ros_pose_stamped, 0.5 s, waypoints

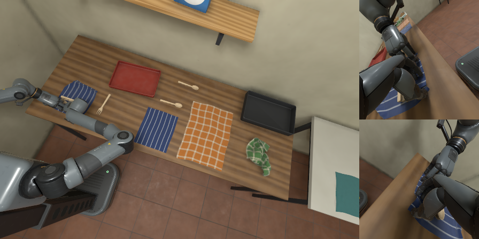R 438 38 16, 1 0 -100, 13 99 0, 36, tips 17 19 123, 26 71 124, 6 71 124, -13 40 66. L 447 154 16, 0 -1 -100, -3 100 -1, 37, tips 16 -17 124, 26 -70 125, 6 -70 124, -13 -41 67. Base. Camera 167 -585 1146, 35 -2 -94, 24 -96 11
right_pose: {position: {x: 0.4383, y: 0.0378, z: 0.0161}, orientation: {x: 0.064, y: 0.998, z: 0.000, w: 0.005}}
right_gripper: {position: 0.0358}
right_thumb: {thumb_x: 0.0165, thumb_y: 0.0188, thumb_z: 0.1234}
right_index: {index_x: 0.0258, index_y: 0.0714, index_z: 0.1242}
right_middle: {middle_x: 0.0056, middle_y: 0.0708, middle_z: 0.1238}
right_ring: {ring_x: -0.0131, ring_y: 0.0404, ring_z: 0.0662}
left_pose: {position: {x: 0.4466, y: 0.1541, z: 0.0164}, orientation: {x: 0.017, y: -1.000, z: 0.003, w: 0.001}}
left_gripper: {position: 0.0370}
left_thumb: {thumb_x: 0.0163, thumb_y: -0.0166, thumb_z: 0.1238}
left_index: {index_x: 0.0256, index_y: -0.0701, index_z: 0.1246}
left_middle: {middle_x: 0.0056, middle_y: -0.0700, middle_z: 0.1245}
left_ring: {ring_x: -0.0131, ring_y: -0.0407, ring_z: 0.0669}
base: {forward: 0.0000, left: 0.0000, turn_left: 0.000}

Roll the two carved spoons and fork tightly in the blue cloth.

right_pose: {position: {x: 0.4385, y: 0.0386, z: 0.0123}, orientation: {x: 0.065, y: 0.998, z: 0.001, w: 0.003}}
right_gripper: {position: 0.0109}
right_thumb: {thumb_x: 0.0176, thumb_y: 0.0335, thumb_z: 0.1214}
right_index: {index_x: 0.0253, index_y: 0.0617, index_z: 0.1227}
right_middle: {middle_x: 0.0056, middle_y: 0.0615, middle_z: 0.1222}
right_ring: {ring_x: -0.0132, ring_y: 0.0404, ring_z: 0.0608}
left_pose: {position: {x: 0.4463, y: 0.1522, z: 0.0122}, orientation: {x: 0.017, y: -1.000, z: 0.007, w: 0.002}}
left_gripper: {position: 0.0069}
left_thumb: {thumb_x: 0.0183, thumb_y: -0.0380, thumb_z: 0.1197}
left_index: {index_x: 0.0246, index_y: -0.0606, index_z: 0.1224}
left_middle: {middle_x: 0.0056, middle_y: -0.0605, middle_z: 0.1216}
left_ring: {ring_x: -0.0131, ring_y: -0.0407, ring_z: 0.0639}
base: {forward: 0.0001, left: 0.0000, turn_left: -0.001}
